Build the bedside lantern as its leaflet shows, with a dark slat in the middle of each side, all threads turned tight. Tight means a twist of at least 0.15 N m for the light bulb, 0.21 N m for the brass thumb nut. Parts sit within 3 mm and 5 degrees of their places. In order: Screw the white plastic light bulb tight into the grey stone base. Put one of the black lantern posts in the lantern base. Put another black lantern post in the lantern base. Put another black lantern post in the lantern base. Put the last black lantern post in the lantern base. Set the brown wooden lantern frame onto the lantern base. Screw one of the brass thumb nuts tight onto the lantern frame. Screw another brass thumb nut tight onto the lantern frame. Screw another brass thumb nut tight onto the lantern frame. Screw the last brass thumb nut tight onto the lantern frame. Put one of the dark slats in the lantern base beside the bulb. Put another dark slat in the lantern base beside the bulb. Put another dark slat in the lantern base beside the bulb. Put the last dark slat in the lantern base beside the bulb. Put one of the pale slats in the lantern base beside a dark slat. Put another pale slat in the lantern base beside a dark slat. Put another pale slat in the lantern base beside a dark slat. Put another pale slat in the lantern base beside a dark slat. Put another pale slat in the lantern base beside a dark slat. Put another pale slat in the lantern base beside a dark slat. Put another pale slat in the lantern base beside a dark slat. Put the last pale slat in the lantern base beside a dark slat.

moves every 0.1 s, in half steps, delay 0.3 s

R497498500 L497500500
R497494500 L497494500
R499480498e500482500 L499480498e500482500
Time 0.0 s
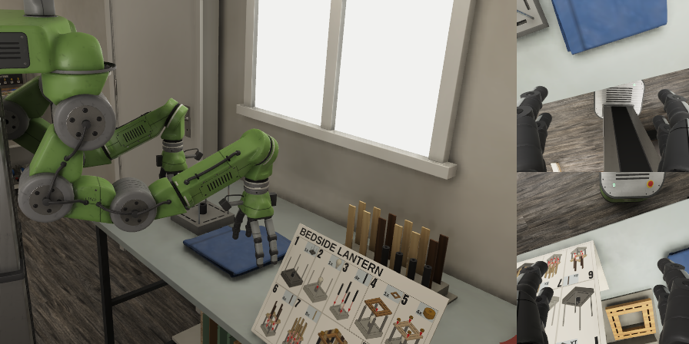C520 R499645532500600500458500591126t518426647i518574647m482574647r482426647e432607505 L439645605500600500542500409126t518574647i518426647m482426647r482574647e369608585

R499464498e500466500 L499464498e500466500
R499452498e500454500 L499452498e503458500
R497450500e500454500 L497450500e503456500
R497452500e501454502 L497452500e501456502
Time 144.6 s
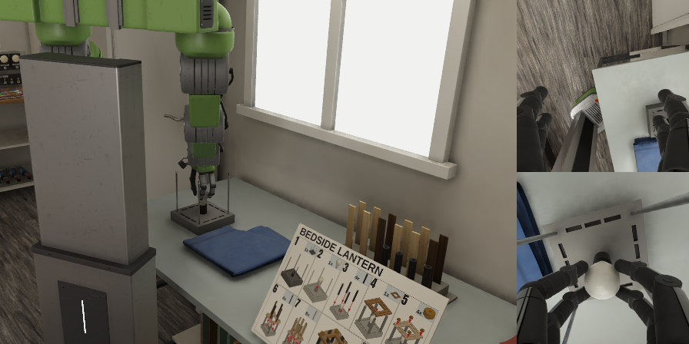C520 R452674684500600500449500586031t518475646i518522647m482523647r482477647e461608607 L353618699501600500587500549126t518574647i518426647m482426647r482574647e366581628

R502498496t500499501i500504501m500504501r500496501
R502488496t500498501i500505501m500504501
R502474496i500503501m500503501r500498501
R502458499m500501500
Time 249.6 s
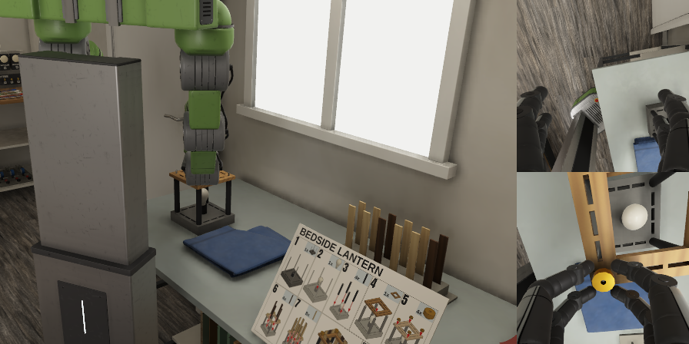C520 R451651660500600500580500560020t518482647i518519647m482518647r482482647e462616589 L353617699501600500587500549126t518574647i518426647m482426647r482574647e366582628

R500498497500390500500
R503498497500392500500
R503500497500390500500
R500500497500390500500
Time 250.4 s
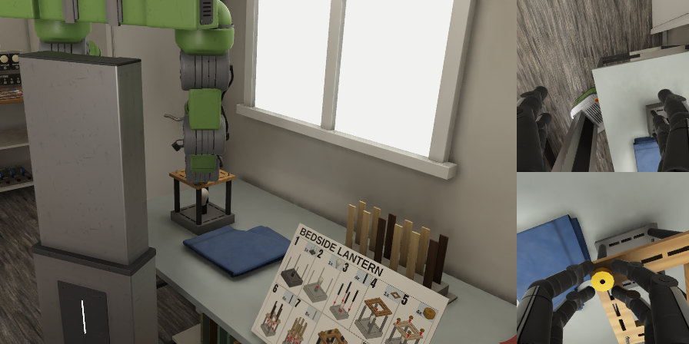C520 R451651660500600500439500579020t518482647i518518647m482518646r482482646e462612587 L353617699501600500587500549126t518574647i518426647m482426647r482574647e366582628

R502500496500390500500
R500498497500390500500
R500498497500390500500
R502498499500390500500
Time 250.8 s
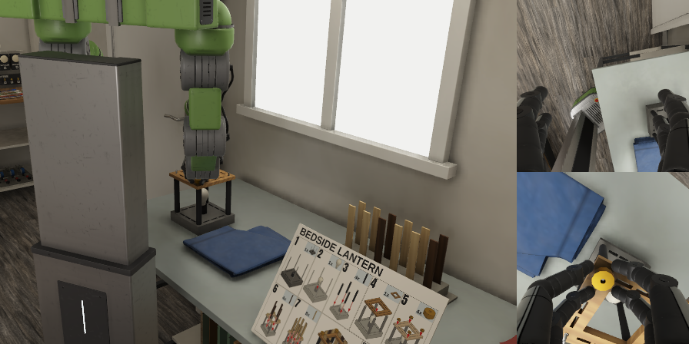C520 R451651660500600500400500508020t518482647i518518647m482518646r482482646e462610587 L353617699501600500587500549126t518574647i518426647m482426647r482574647e366582628

R500500497500390500500
R500498497500390500500
R502500496500390500500
R503498497501390502500
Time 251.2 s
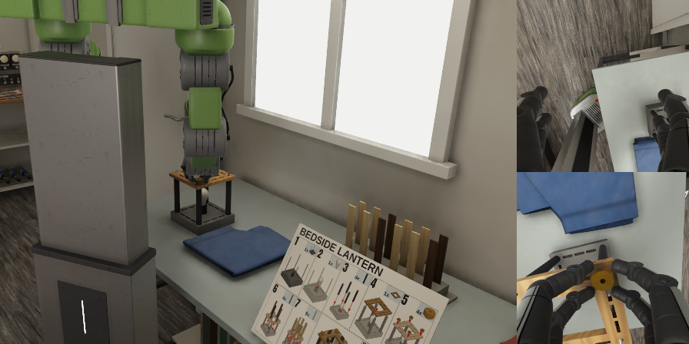C520 R451651660500600500420500440020t518482647i518518647m482518646r482482646e462607586 L353617699501600500587500549126t518574647i518426647m482426647r482574647e366582628

R502498496501390502500
R502498499502392499500
R500500497502392499500
R500498497500390500500
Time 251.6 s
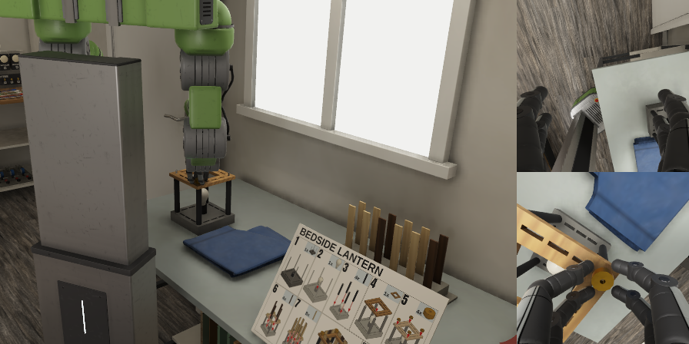C520 R451651660500600500491500400020t518482647i518518647m482518646r482482646e462604586 L353617699501600500587500549126t518574647i518426647m482426647r482574647e366582628

R500498497500390500500
R502498499501390502500
R503500497500390500500t500504499i500497500m500498500r500502500
R503500497500390500500t500506499i500495500m500495500r500505500
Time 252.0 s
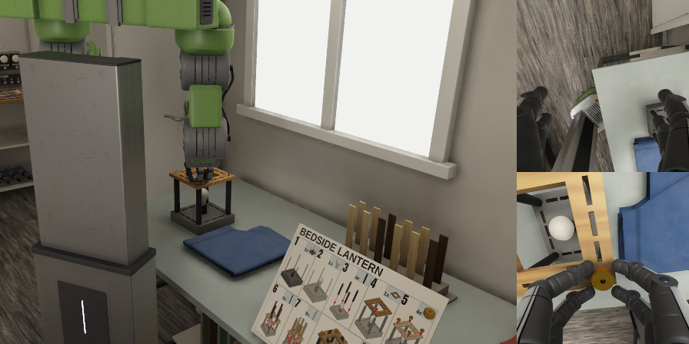C520 R451651660501600500574500433020t518482647i518518647m482518646r482482646e462600585 L353617699501600500587500549126t518574647i518426647m482426647r482574647e366582628

R500498497500398500500t500506500i500495500
R502498496500434500500t500505500i500495500m500495500r500505500
R502498496500472500500t500504500i500495500m500495500r500505500
R502498499501492502500t501500500i500495500m500495500r500505500
